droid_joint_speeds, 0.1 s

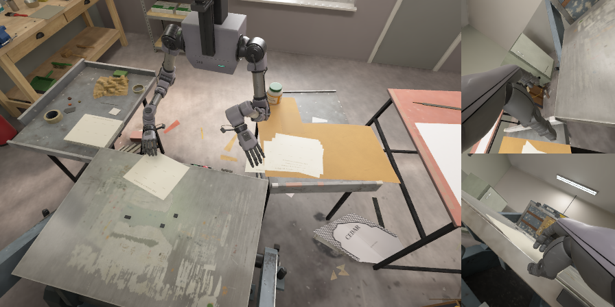R joints -15 22 105 98 -24 -78, 473 -231 842, 64 35 -69, 60 34 73, 33, tips 15 22 124, 22 69 125, 5 70 125, -13 70 122, -33 71 109. L joints 8 13 133 154 103 -160, 459 319 1000, 4 32 -95, -79 -57 -23, 96, tips 15 12 123, 26 -105 124, 5 -106 125, -16 -106 122, -40 -102 103. Torso joints 486. Base. Camera 1176 433 1972, -58 -17 -80, -29 96 0

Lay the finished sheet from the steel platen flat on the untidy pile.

[-0.02, 0.01, 0.00, 0.14, 0.02, -0.13, 0.74, 0.000, 0.012, 0.000, -0.002, -0.016, 0.000, 0.000, -0.013, 0.000, 0.001, -0.016, 0.000, 0.004, -0.018, 0.000, 0.00, 0.02, 0.00, 0.01, 0.01, 0.01, 0.00, 0.000, 0.000, 0.000, 0.000, 0.000, 0.000, 0.000, 0.000, 0.000, 0.000, 0.000, 0.000, 0.000, 0.000, 0.000, 0.000, 0.000, 0.000, 0.00]
